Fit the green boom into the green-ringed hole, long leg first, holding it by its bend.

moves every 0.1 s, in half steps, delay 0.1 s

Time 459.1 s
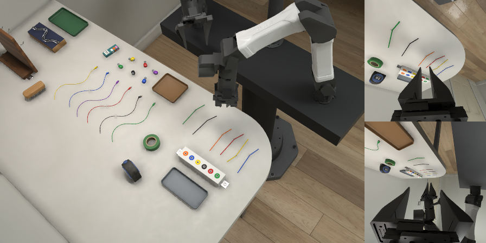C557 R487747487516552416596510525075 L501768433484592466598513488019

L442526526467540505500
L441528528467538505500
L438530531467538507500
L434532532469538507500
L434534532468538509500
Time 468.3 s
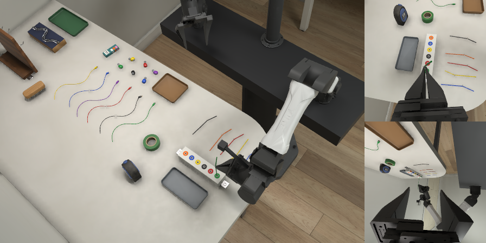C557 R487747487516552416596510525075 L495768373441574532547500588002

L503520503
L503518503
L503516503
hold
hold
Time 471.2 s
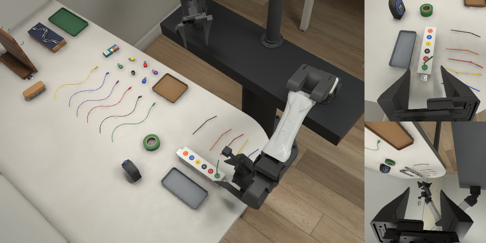C557 R487747487516552416596510525075 L500776372440572534547499588075

L576434485509500524500
L571426486508500523500
L562430488505500518500
L547442491
L526458491
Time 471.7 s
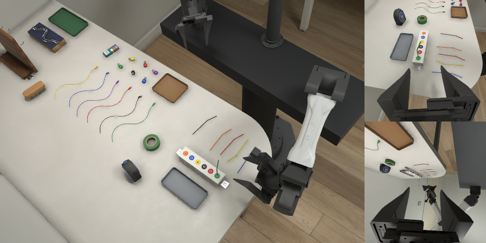C557 R487747487516552416596510525075 L515766370432562539548497588075

hold
hold
L498480493
L498480493
hold
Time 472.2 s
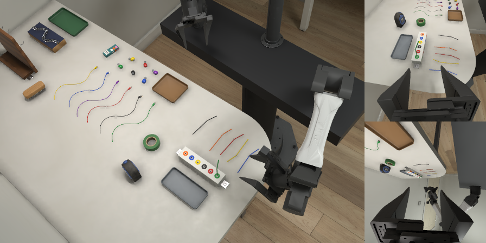C557 R487747487516552416596510525075 L517764370432561539547497588075

hold
hold
hold
hold
hold
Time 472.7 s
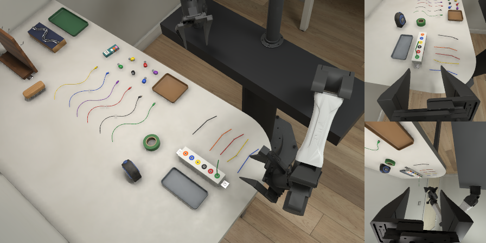C557 R487747487516552416596510525075 L517764370432561539547497588075

done
